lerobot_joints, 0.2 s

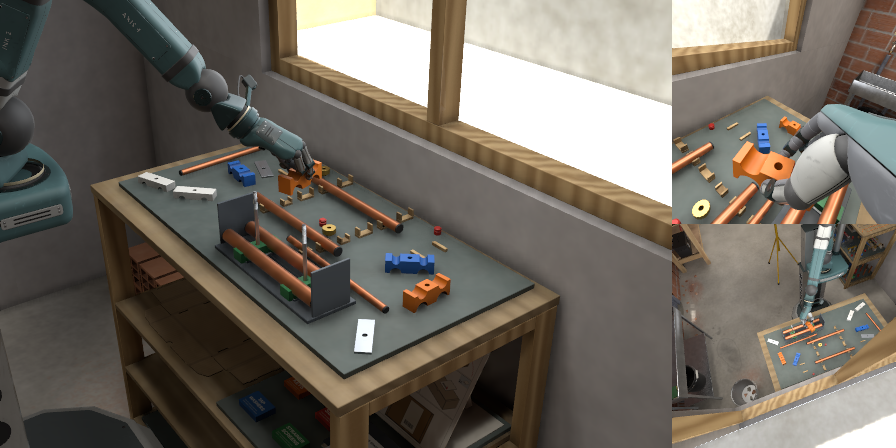R joints 38 16 124 -6 44, 512 -307 211, 48 16 -86, 32 -95 0, 14, tips 15 26 124, 15 66 125, 7 45 63. Torso joints 611. Base. Camera -236 -1500 853, 50 72 -47, 82 -57 -1
{"j1.pos": 37.8, "j2.pos": 15.9, "j3.pos": 123.9, "j4.pos": -6.0, "j5.pos": 44.1, "grip.pos": 15, "thumb_x.pos": 15.4, "thumb_y.pos": 26.0, "thumb_z.pos": 124.3, "index_x.pos": 14.8, "index_y.pos": 66.0, "index_z.pos": 125.2, "middle_x.pos": 6.6, "middle_y.pos": 44.6, "middle_z.pos": 63.1, "t1.pos": 610.6, "forward.pos": 0.0, "left.pos": 0.0, "turn_left.pos": 0.0}

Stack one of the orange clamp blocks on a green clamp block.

{"j1.pos": 43.6, "j2.pos": 17.0, "j3.pos": 122.5, "j4.pos": -5.6, "j5.pos": 43.7, "grip.pos": 0, "thumb_x.pos": 16.1, "thumb_y.pos": 35.8, "thumb_z.pos": 122.2, "index_x.pos": 16.4, "index_y.pos": 56.4, "index_z.pos": 123.0, "middle_x.pos": 6.6, "middle_y.pos": 44.6, "middle_z.pos": 63.1, "t1.pos": 610.7, "forward.pos": 0.1, "left.pos": 0.0, "turn_left.pos": 0.0}
